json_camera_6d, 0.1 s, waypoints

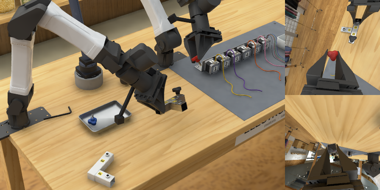R 52 46 1466, 66 43 62, -64 -12 76, 25. L 167 -116 1486, 13 95 -28, -55 30 78, 28. Camera 986, 2 -80 -60
{"right": {"position": [0.052, 0.046, 1.466], "rotation": [-0.398, 0.897, -0.194, -0.638, -0.119, 0.761], "gripper": 0.025}, "left": {"position": [0.167, -0.116, 1.486], "rotation": [-0.822, -0.054, -0.566, -0.554, 0.302, 0.776], "gripper": 0.028}}

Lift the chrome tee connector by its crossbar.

{"right": {"position": [0.107, 0.013, 1.479], "rotation": [-0.251, 0.888, -0.385, -0.593, 0.173, 0.786], "gripper": 0.016}, "left": {"position": [0.167, -0.116, 1.486], "rotation": [-0.820, -0.061, -0.569, -0.559, 0.299, 0.773], "gripper": 0.024}}
